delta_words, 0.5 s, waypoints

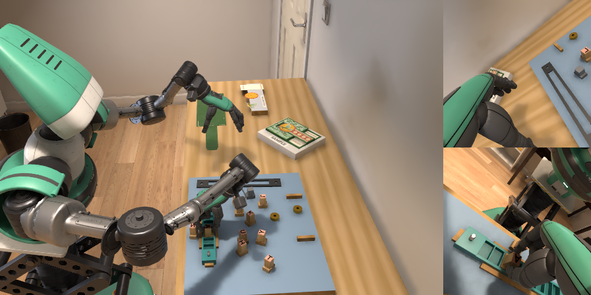R -65 837 824, 0 100 2, -100 0 -4, 9, tips 15 30 125, 15 63 126, 6 45 63, -10 43 56, -22 41 51. L -20 711 1146, 0 100 0, -100 0 -4, 96, tips 15 12 123, 21 -106 124, 4 -106 125, -13 -107 122, -28 -104 102. Base. Camera 899, -2 56 83, 100 3 0

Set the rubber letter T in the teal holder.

R open 6t500494500i499506500m500497508r501496507l500498505 L tipaway 0 B500500500
